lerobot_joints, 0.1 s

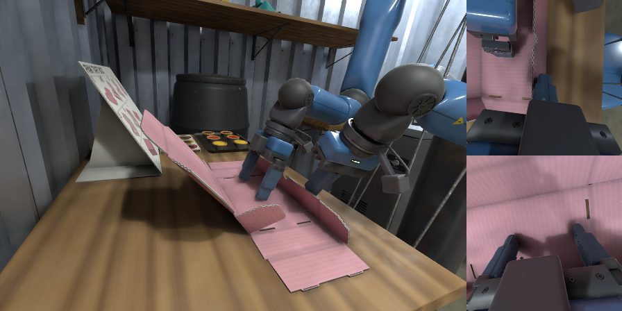R joints -30 5 96 -8 -81 21, 493 -13 839, 36 5 -93, 15 -99 0, 93. L joints -8 -12 117 24 -89 -82, 396 81 875, 20 -44 -87, -97 0 -22, 0. Torso joints 719. Base. Camera 645 437 1068, -20 -92 -32, -98 19 7
{"right_j1.pos": -29.7, "right_j2.pos": 4.9, "right_j3.pos": 95.6, "right_j4.pos": -7.6, "right_j5.pos": -81.0, "right_j6.pos": 20.8, "right_grip.pos": 99, "left_j1.pos": -7.5, "left_j2.pos": -12.1, "left_j3.pos": 117.5, "left_j4.pos": 24.4, "left_j5.pos": -89.3, "left_j6.pos": -82.2, "left_grip.pos": 0, "t1.pos": 718.6, "forward.pos": 0.0, "left.pos": 0.0, "turn_left.pos": 0.0}

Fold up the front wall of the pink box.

{"right_j1.pos": -30.2, "right_j2.pos": 5.4, "right_j3.pos": 92.9, "right_j4.pos": -9.0, "right_j5.pos": -80.4, "right_j6.pos": 20.8, "right_grip.pos": 100, "left_j1.pos": -7.1, "left_j2.pos": -9.4, "left_j3.pos": 113.5, "left_j4.pos": 24.7, "left_j5.pos": -88.0, "left_j6.pos": -83.3, "left_grip.pos": 0, "t1.pos": 717.5, "forward.pos": 0.0, "left.pos": 0.1, "turn_left.pos": 0.0}
